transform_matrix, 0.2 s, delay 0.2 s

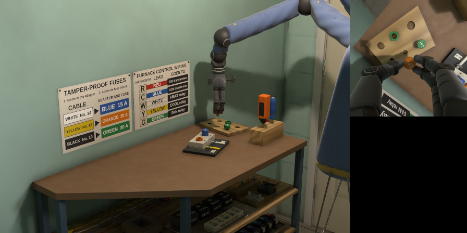R 840 -111 117, 0 0 -100, -72 69 0, 21, tips 0 -22 177, 15 21 178, -15 21 178. Camera -668 1781 808, 66 -69 -29, -73 -69 -1
matrix: -0.695 -0.719 0.002 0.840 -0.719 0.695 0.004 -0.111 -0.004 0.001 -1.000 0.117; gripper: 0.021; thumb: 0.000 -0.022 0.177; index: 0.015 0.021 0.178; middle: -0.015 0.021 0.178

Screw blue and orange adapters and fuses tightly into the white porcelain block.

matrix: 0.081 -0.997 -0.003 0.806 -0.997 -0.081 0.001 -0.037 -0.001 0.003 -1.000 0.126; gripper: 0.005; thumb: 0.000 -0.012 0.173; index: 0.015 0.013 0.175; middle: -0.015 0.014 0.175
